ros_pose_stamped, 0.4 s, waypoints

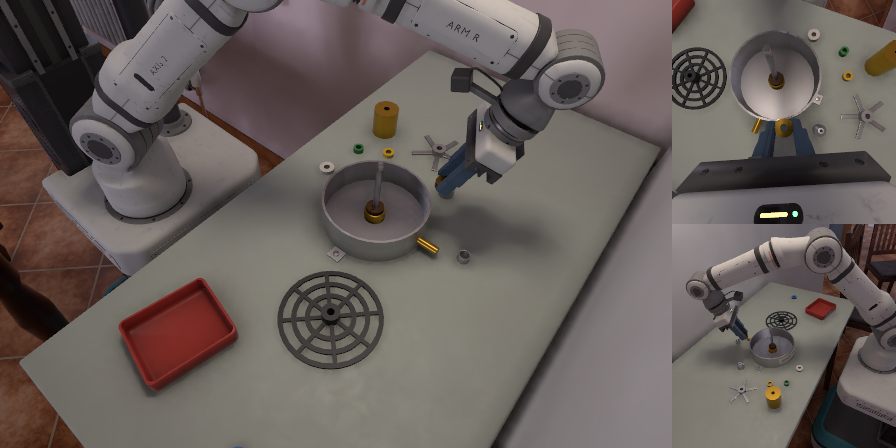R 533 268 109, -37 -21 -90, -48 88 0, 24. Camera 719 -205 604, -40 47 -79, 75 66 1
pose: {position: {x: 0.5331, y: 0.2685, z: 0.1090}, orientation: {x: 0.244, y: -0.945, z: 0.056, w: 0.211}}
gripper: {position: 0.0242}

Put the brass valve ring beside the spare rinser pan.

pose: {position: {x: 0.5627, y: 0.2879, z: 0.0340}, orientation: {x: 0.244, y: -0.946, z: 0.054, w: 0.207}}
gripper: {position: 0.0164}
